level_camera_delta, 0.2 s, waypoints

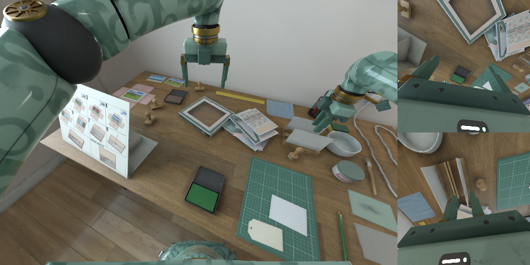R 451 371 343, 1 100 -2, -39 -2 -92, 28. L 19 230 404, 1 100 0, 100 -1 -9, 108. Base. Head 0 50. Camera 515, 0 77 64, 100 0 0

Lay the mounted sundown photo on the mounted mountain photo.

R485516506497500502500 L500500500 B500500500
